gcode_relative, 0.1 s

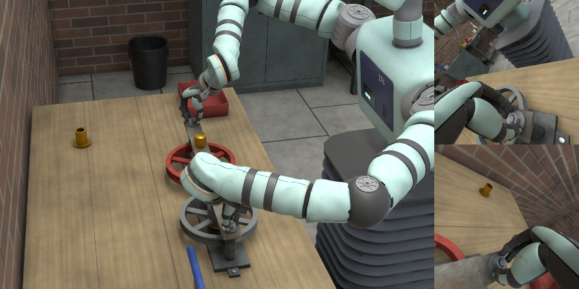R 515 -222 110, 0 0 -100, 59 -81 0, 19, tips 12 23 104, 18 55 105, 4 55 105. L 513 223 112, -1 0 -100, 58 81 -1, 20, tips 13 -23 105, 18 -56 105, 4 -55 105. Base. Camera 760 1247 970, -18 -83 -53, -98 21 0

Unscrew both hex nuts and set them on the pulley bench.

T1 G91 G1 X0.2 Y0.1 Z0.6 A0.0 B0.0 C5.1 S10.9
T1 M100 (thumb) 1.1 3.9 -1.0
T1 M100 (index) 0.0 -1.8 -1.0
T1 M100 (middle) 0.1 1.0 0.0
T2 G91 G1 X0.3 Y-1.0 Z0.1 A0.0 B0.0 C5.1 S14.3
T2 M100 (thumb) 0.1 -6.5 -0.8
T2 M100 (index) 0.0 -1.0 -1.0
T2 M100 (middle) 0.0 -0.7 -1.0
